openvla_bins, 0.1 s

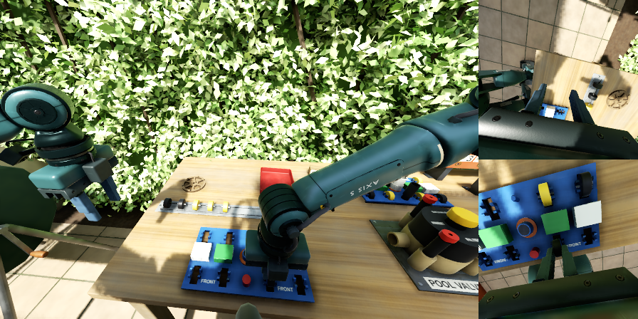R 71 251 354, 3 84 54, 100 2 -8, 15. L -295 99 348, 0 85 52, 8 -52 85, 45. Base. Camera 462, 0 -85 -53

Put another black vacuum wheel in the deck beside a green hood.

128 129 129 128 128 128 0 128 128 128 128 128 128 104 128 128 128
